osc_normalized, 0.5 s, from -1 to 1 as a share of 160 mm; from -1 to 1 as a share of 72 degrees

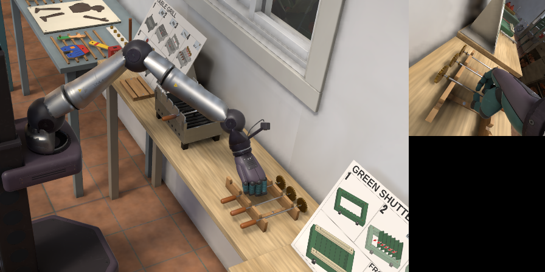R 564 -467 26, 12 0 -99, -1 -100 0, 0, tips 18 36 106, 18 57 108, 7 44 74, -10 40 66, -22 39 59. Base. Camera -275 -1458 1171, 43 68 -59, 87 -48 8

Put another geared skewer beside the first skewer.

[0.000, 0.000, 0.000, 0.000, 0.000, 0.000, 1.00, 0.000, -0.002, 0.001, 0.002, -0.015, -0.006, 0.000, 0.000, 0.000, 0.000, 0.000, 0.000, 0.000, 0.000, 0.000, 0.000, 0.000, 0.000]
